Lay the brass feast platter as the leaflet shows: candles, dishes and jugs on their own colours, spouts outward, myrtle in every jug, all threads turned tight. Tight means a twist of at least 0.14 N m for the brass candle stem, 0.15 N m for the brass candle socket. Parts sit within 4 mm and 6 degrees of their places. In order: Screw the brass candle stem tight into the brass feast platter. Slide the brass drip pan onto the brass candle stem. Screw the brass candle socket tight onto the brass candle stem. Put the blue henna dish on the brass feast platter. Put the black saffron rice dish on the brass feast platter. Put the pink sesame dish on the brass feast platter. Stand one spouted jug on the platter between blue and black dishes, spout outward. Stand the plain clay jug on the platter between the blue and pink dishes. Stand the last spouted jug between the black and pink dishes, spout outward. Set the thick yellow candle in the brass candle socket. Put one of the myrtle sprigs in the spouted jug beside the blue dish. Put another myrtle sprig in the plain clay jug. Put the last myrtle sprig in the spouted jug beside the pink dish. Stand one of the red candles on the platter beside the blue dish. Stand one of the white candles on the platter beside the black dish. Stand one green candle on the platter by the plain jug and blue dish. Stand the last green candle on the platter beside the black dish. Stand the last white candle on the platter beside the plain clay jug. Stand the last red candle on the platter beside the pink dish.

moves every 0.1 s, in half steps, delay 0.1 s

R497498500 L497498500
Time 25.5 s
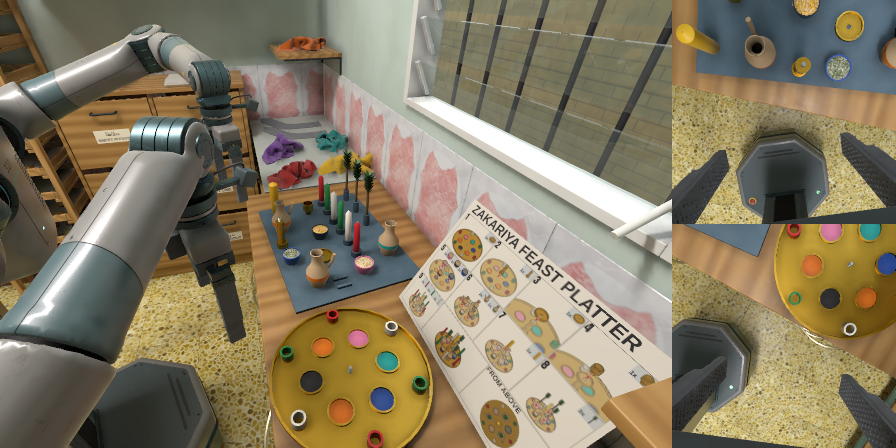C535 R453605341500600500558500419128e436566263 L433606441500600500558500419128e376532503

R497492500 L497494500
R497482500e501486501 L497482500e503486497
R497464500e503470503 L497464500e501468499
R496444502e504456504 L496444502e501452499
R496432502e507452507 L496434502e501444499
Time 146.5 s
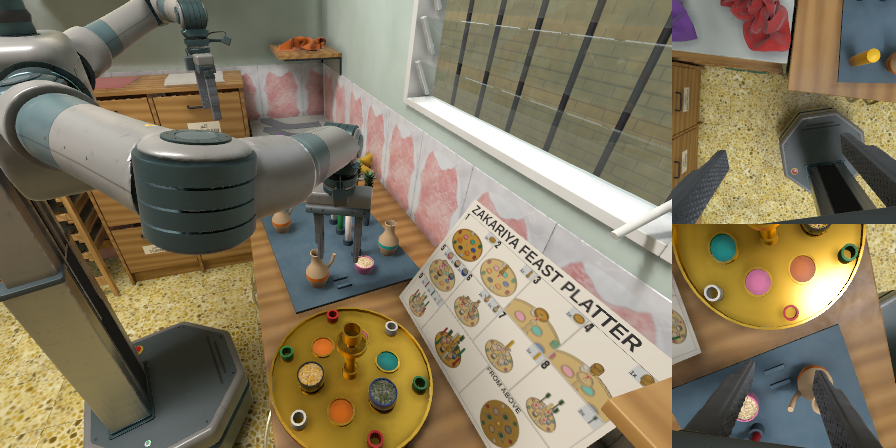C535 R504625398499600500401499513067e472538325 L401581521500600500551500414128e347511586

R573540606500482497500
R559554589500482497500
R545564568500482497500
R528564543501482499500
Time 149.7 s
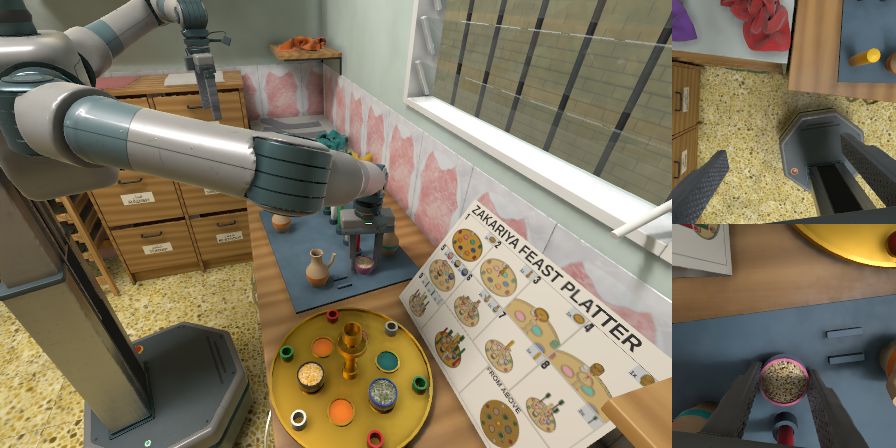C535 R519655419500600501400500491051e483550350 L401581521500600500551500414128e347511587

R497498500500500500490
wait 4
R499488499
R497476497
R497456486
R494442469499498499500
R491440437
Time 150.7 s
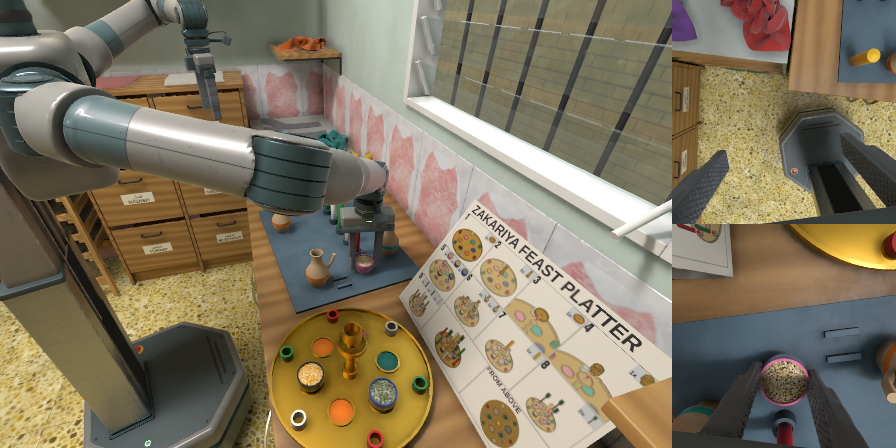C535 R519652418500600500400500491051e483549349 L401581521500600500551500414128e347511587

R487450407500496500500
R485468383500496500500
R481484372
R480496367500496500500
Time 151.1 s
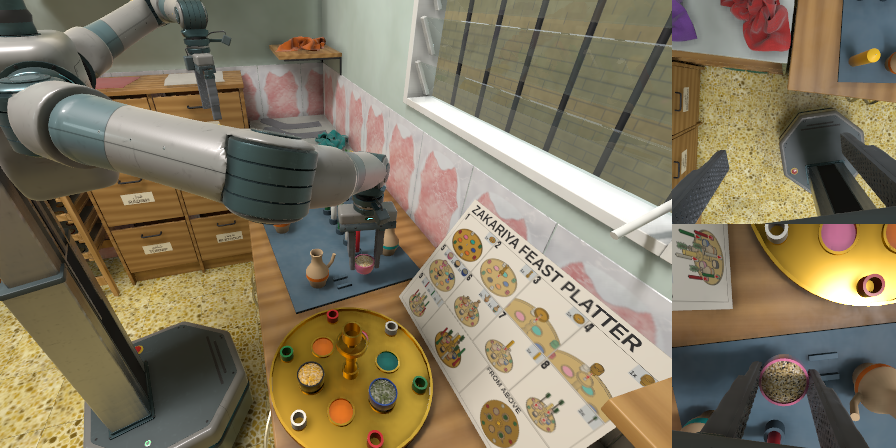C535 R517644403500600500401500489051e476545332 L401581521500600500551500414128e347511587

R479502369499496501500
R479508369499494501500
R480510370
R482514380500496500500
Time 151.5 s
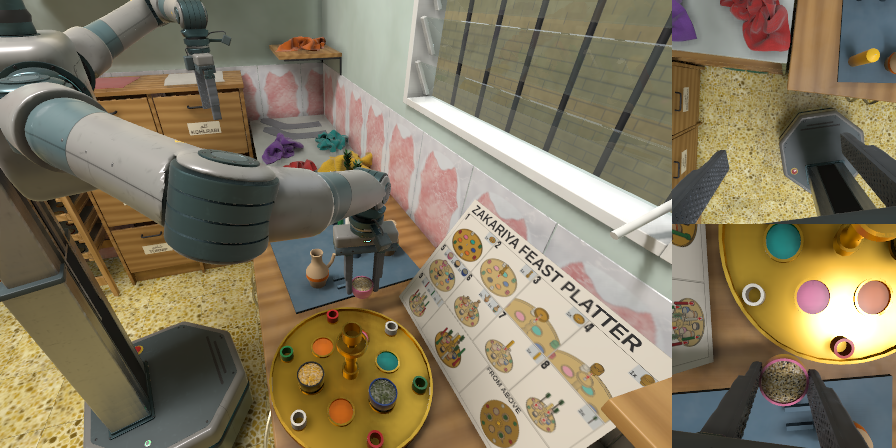C535 R514645383500600500401500486051e466545317 L401581521500600500551500414128e347511587

R483518396500496500500
R487524421500496500500
R490526446499496499500
R494524469499496499500e497496494
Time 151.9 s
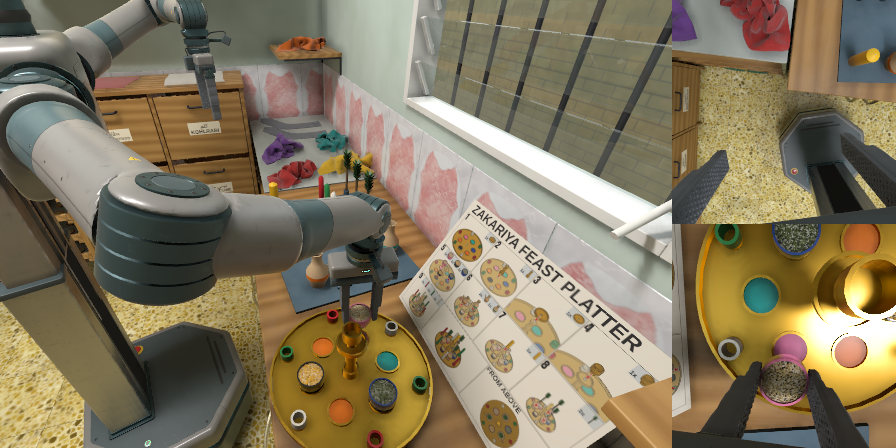C535 R512648367500600501401500484051e458546309 L401581521500600500551500414128e347511587

R495516485e501496501
R498508496e504496504
Re504500504
hold
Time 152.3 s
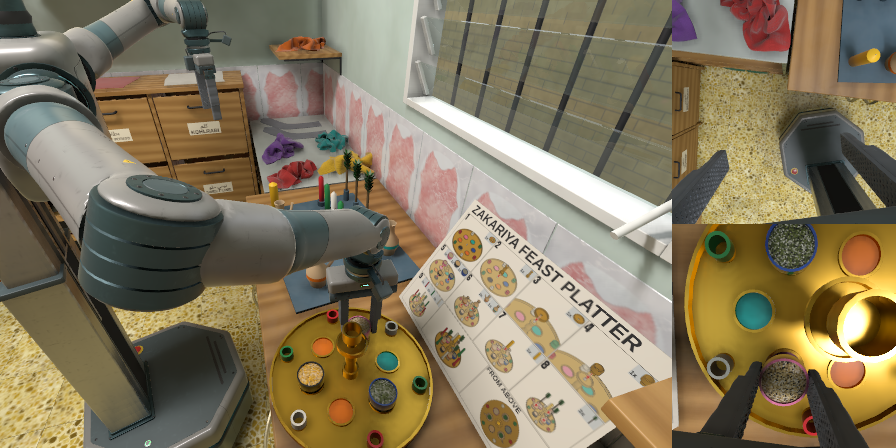C535 R512651364500600500401500483051e458546308 L401581521500600500551500414128e347511586

hold
R497496500
hold
R497498500
R497504500
R497510500
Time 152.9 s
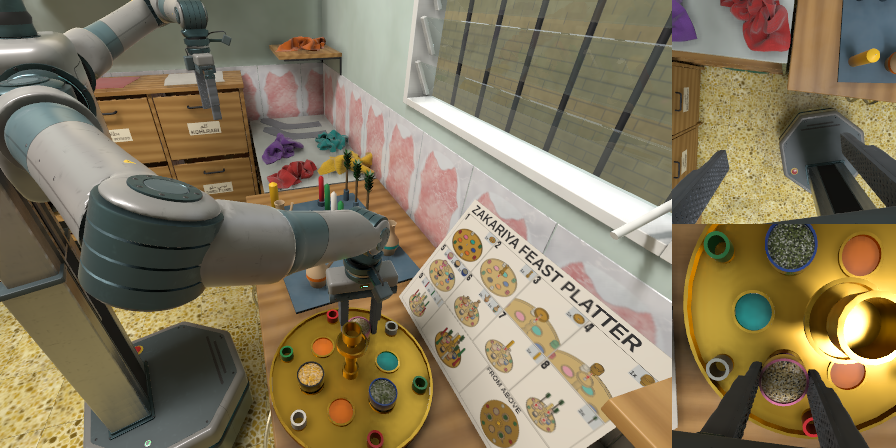C535 R512652363500600500401500483051e458546309 L401581521500600500551500414128e347511586

R497514500
R497514500
R497512500
R497508500
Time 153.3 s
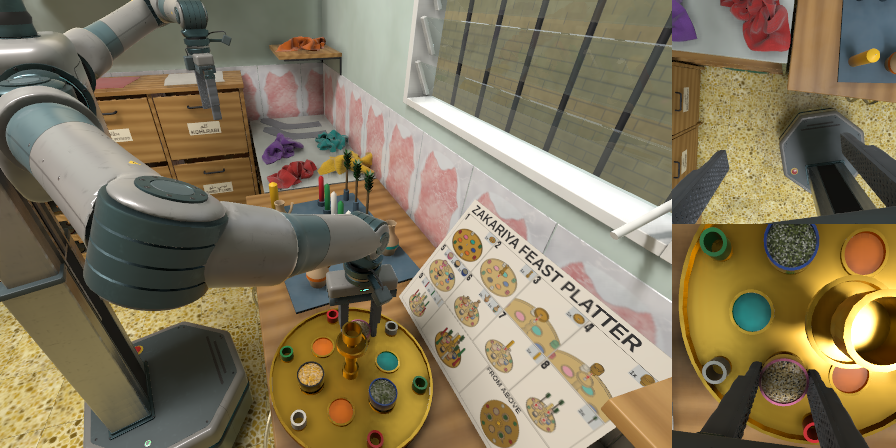C535 R512654363500600500402500483051e459546309 L401581521500600500551500414128e347511586

hold
hold
hold
R497500500500500500516
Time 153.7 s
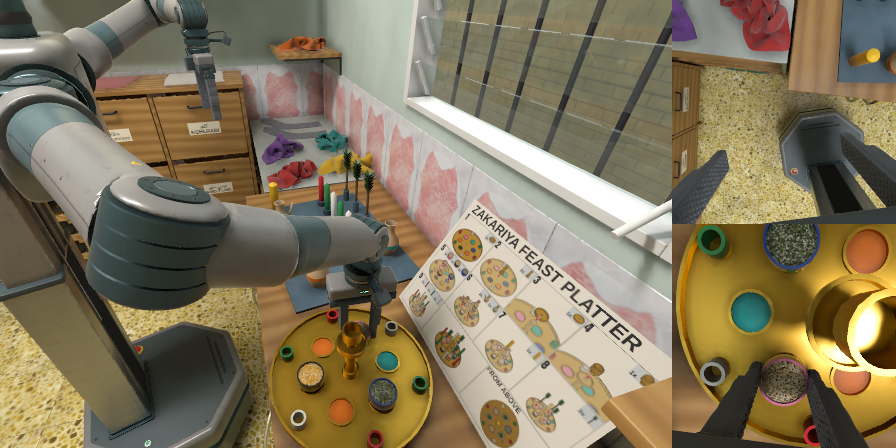C535 R512655363500600500401500483051e459547309 L401581521500600500551500414128e347511586

hold
R499498501
hold
hold
hold
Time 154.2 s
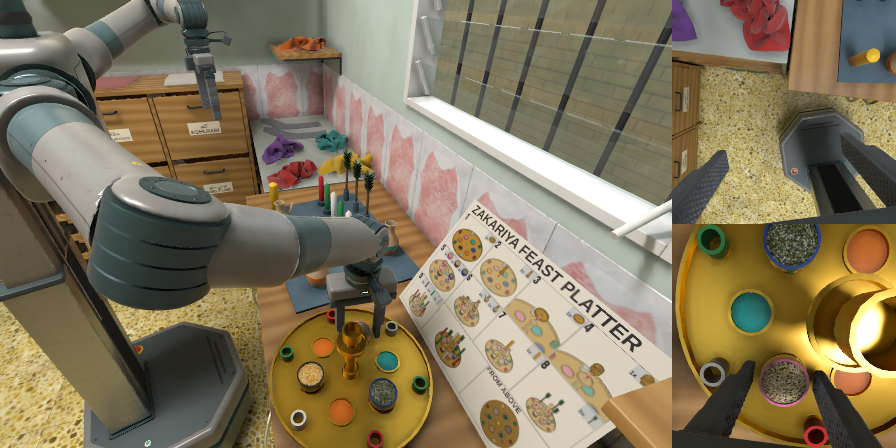C535 R512655363500600500401500483067e459547310 L401581521500600500551500414128e347511586

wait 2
R496484502
R496468502
R494444506
R490426513
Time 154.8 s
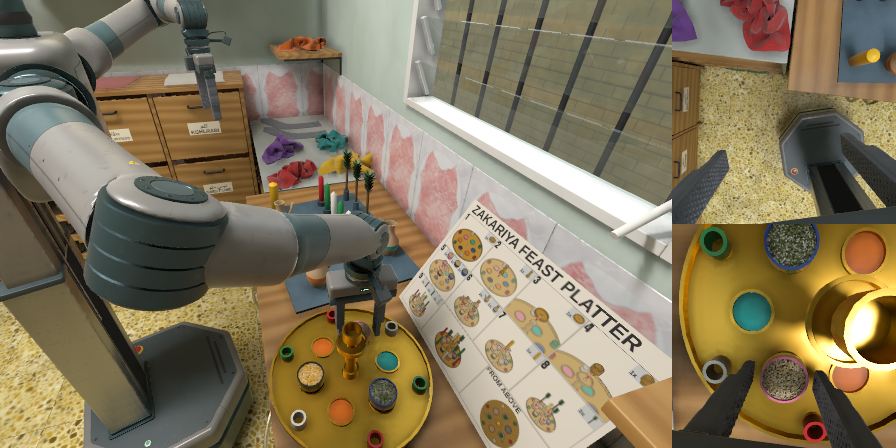C535 R512653364500600500401500483067e459546309 L401581521500600500551500414128e347511586

R480412533500504500500
R466408556500508500480
R455414579500514500500
R446424592499520501500
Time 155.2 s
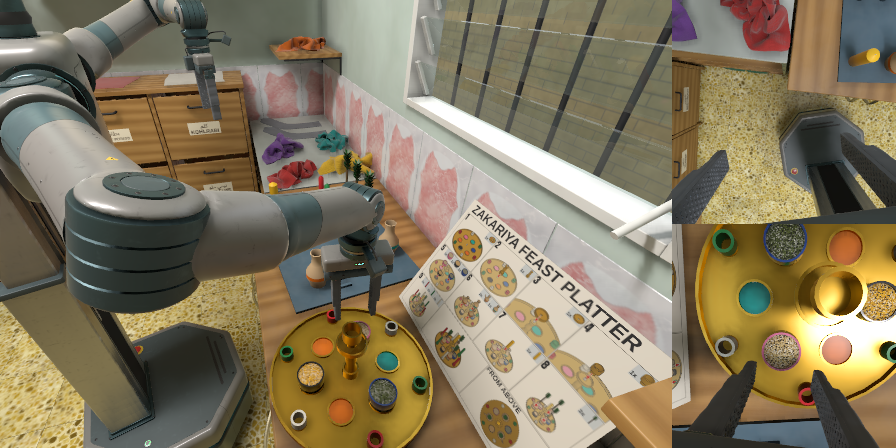C535 R508638371501600500401501486047e457544307 L401581521500600500551500414128e347511586

R439436602499524501500
R437444606499526501500e541480544
R436448610501526501500
R437452609501526501500
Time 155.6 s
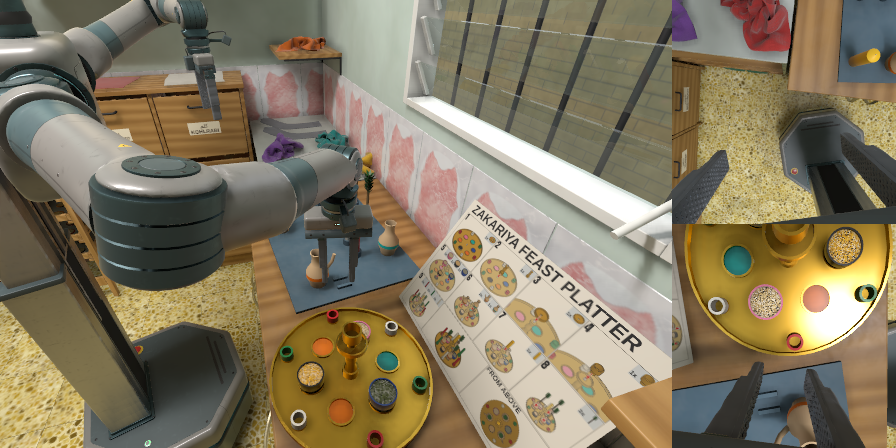C535 R499629387501600500400501500047e462541313 L401581521500600500551500414128e347511586

R440460600501526501500
R445470589500526500500
R456488572500526500500
R466502553500524500500
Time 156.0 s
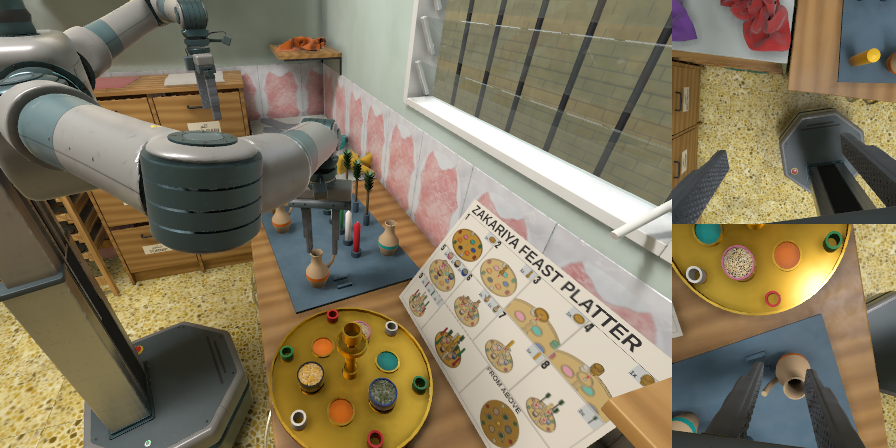C535 R490624402501600500401501514047e469539321 L401581521500600500551500414128e347511587

R478510532501522501500
R488512516501518501500e510498515
hold
hold
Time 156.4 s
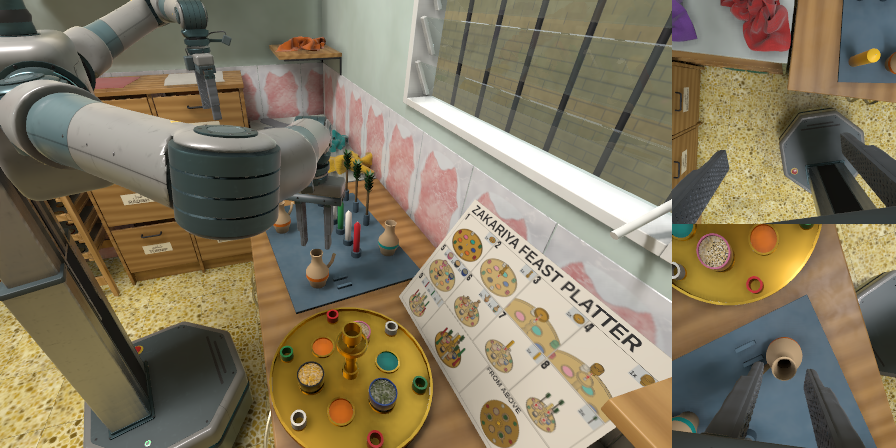C535 R488626406500600500403500525047e471539325 L401581521500600500551500414128e347511587

hold
hold
R499514501
R499530501
R497550500
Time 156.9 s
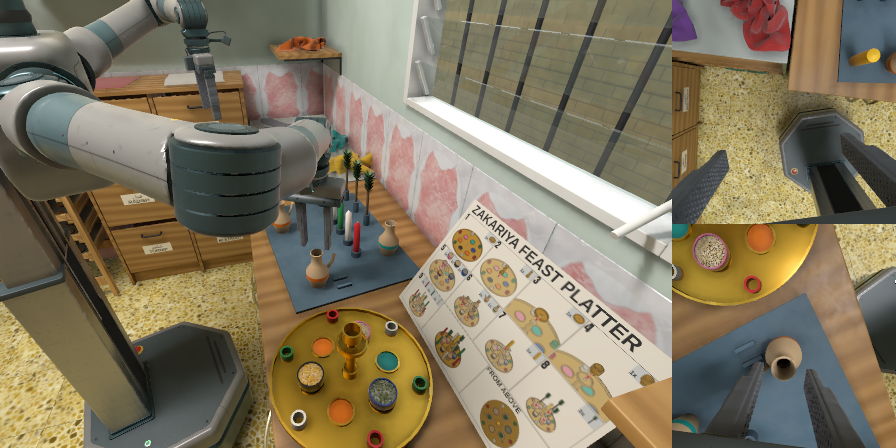C535 R488627406500600500403500525047e472540325 L401581521500600500551500414128e347511587

R497558500
R497550500
R497538500
R497522500
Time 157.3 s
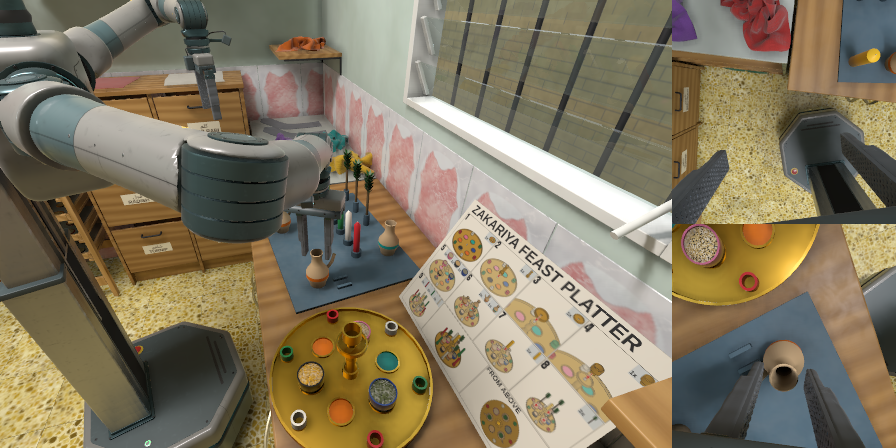C535 R488634406499600500403500525047e472542326 L401581521500600500551500414128e347511587

R497512500
hold
hold
hold
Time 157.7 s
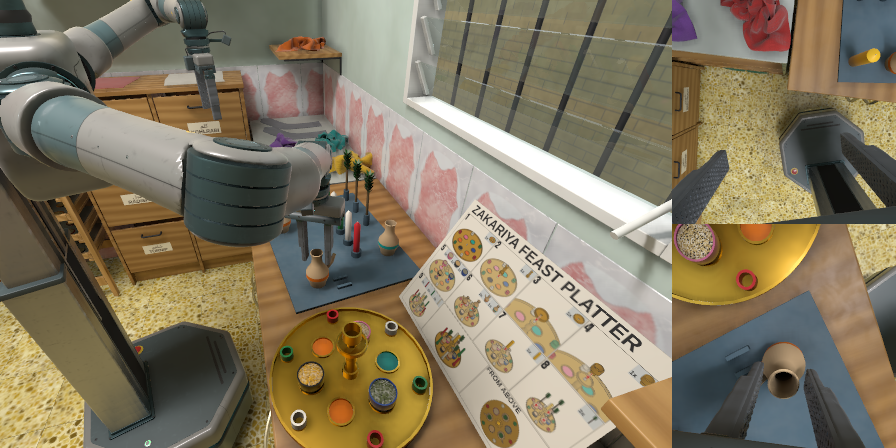C535 R488638406500600500403500525047e473544327 L401581521500600500551500414128e347511587

R497498500500500500460
R497498500500500500460
R497498500500500500460
R497498500500500500490
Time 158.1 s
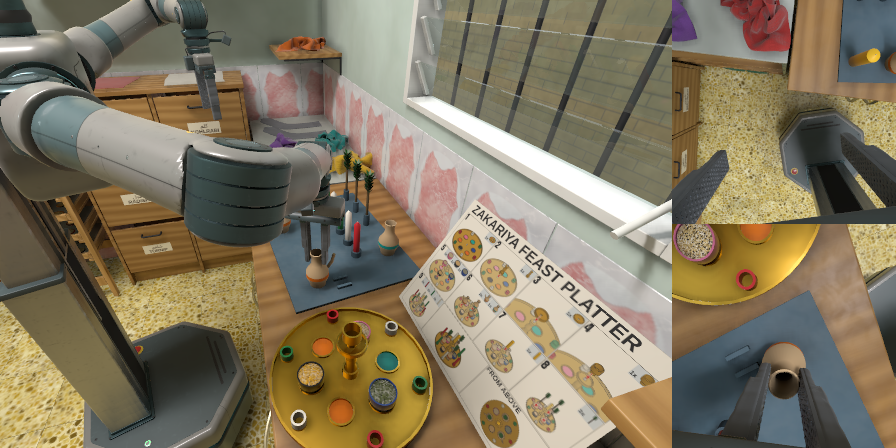C535 R488638406500600500403500525031e473544327 L401581521500600500551500414128e347511587

R497498500500500500490
R497498500500500500490
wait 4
R497488500
R497476497500502500500
R494454486500510500500
R489440471499518499500
R482438452500532500500
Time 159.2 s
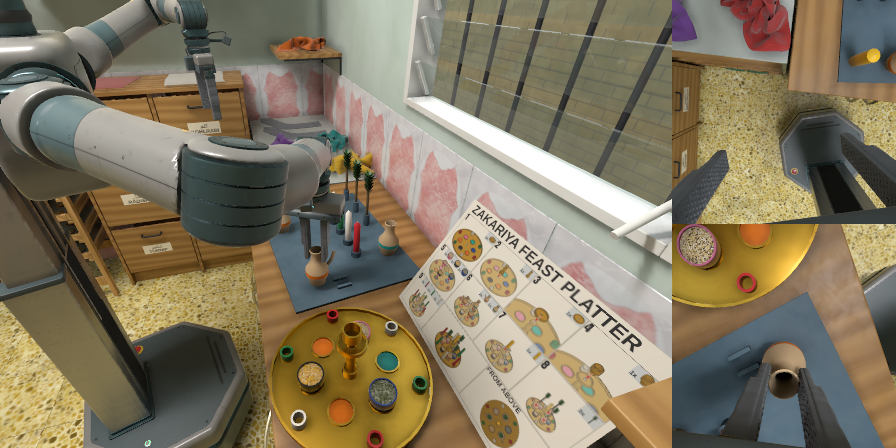C535 R487633405500600500404500529031e471542324 L401581521500600500551500414128e347511587

R476446435500540500500
R473458424500548500500
R473468419500550500500
R471476417500550500500
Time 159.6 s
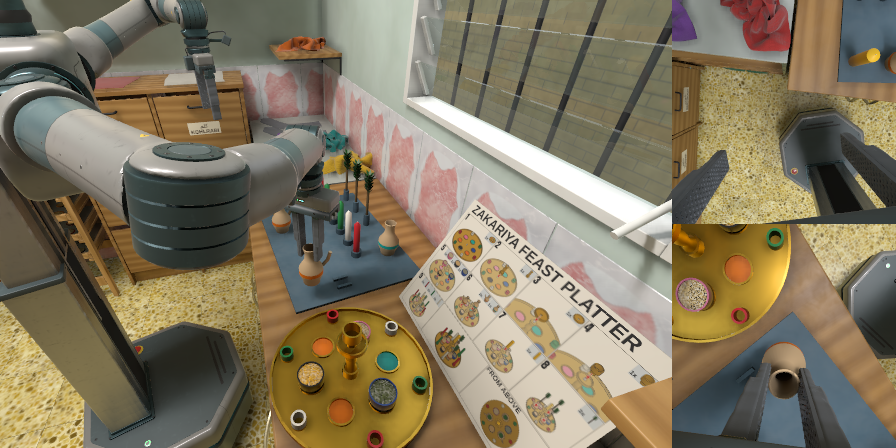C535 R484626396500600501412500548031e465541316 L401581521500600500551500414128e347511587

R470482416499550501500
R470486416499552501500
R470488413497552500500
R470490413499552499500
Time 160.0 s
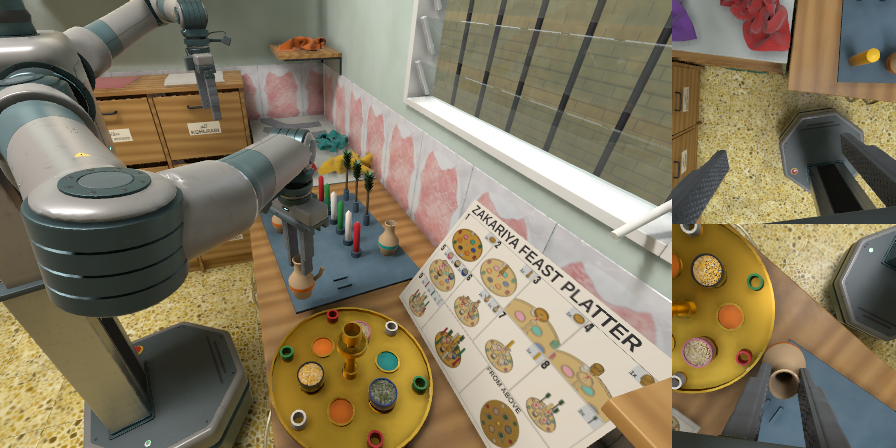C535 R480623380500600500432500573031e451542301 L401581521500600500551500414128e347511587

R473492413499550499500
R474494411500550500500
R477492411500550500500
R482492411500552500500e414514451
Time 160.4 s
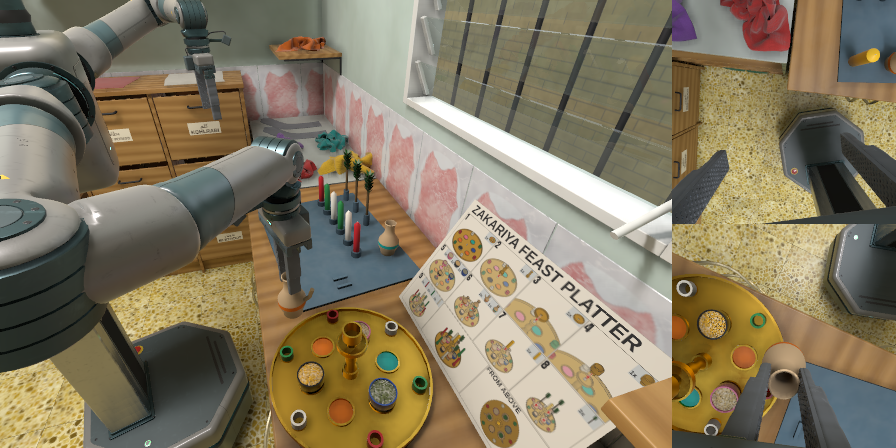C535 R476622366500600500454500589031e436543291 L401581521500600500551500414128e347511587

R487492413500552500500e416520458
R494492411499552501500e423520462
R502492411499550501500
R512494412497550500500
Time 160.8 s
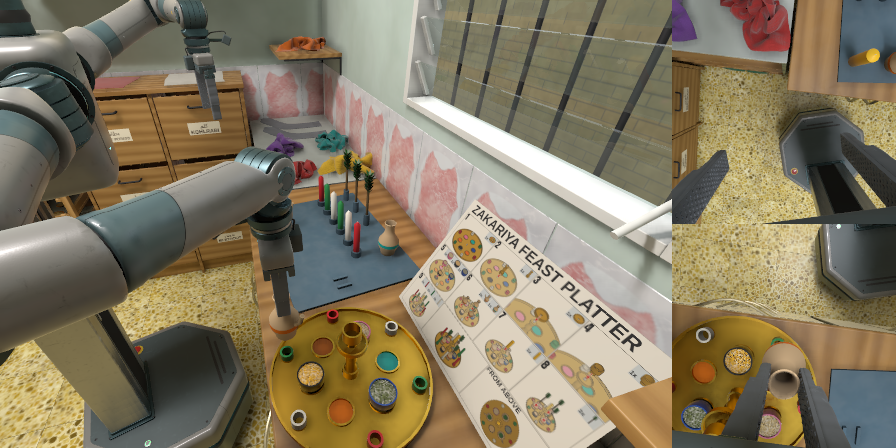C535 R475621352500600501481499598031e423546285 L401581521500600500551500414128e347511587

R523492415499550499500
R536492421499552499500
R549492428499552499500
R559494438499552499500
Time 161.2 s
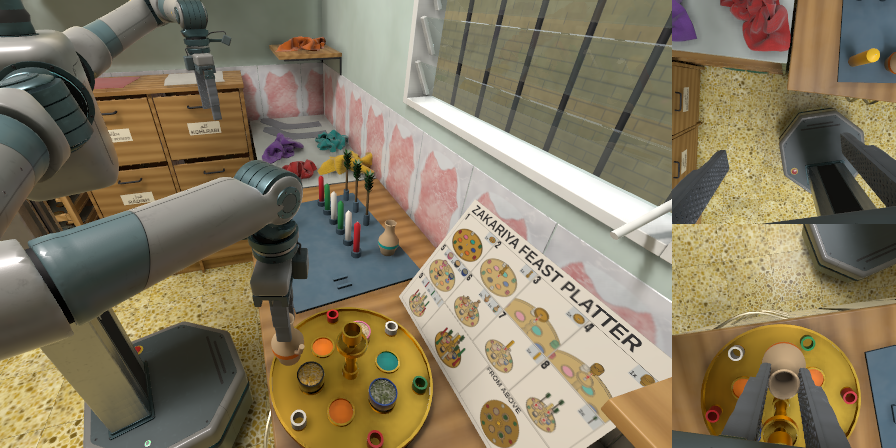C535 R480620339500600500510500600031e417547282 L401581521500600500551500414128e347511587

R568496446499550499500
R574502452499550499500e534498513
R574510454499550499500e540500516
R570524459499552499500
